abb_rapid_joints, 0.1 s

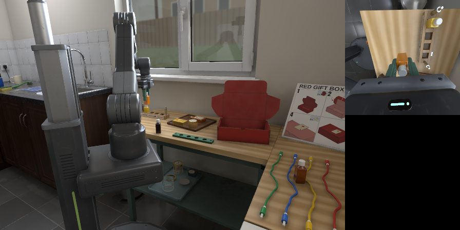R joints -78 46 69 0 66 -57, 248 554 922, 0 0 -100, 72 70 0, 28. Torso joints 423. Base. Camera -2 -811 1208, 28 92 -28, 95 -31 -3
MoveAbsJ [-77.5,45.7,68.6,0.3,65.8,-56.7], vmax, fine, tool0;
g_MoveTo 28.4;
Set_torso [423.3];
Set_base [0.0,0.0,0.0];

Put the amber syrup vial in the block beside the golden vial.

MoveAbsJ [-76.7,51.5,56.6,0.1,71.5,-55.0], vmax, fine, tool0;
g_MoveTo 0.0;
Set_base [0.0,-0.1,0.0];
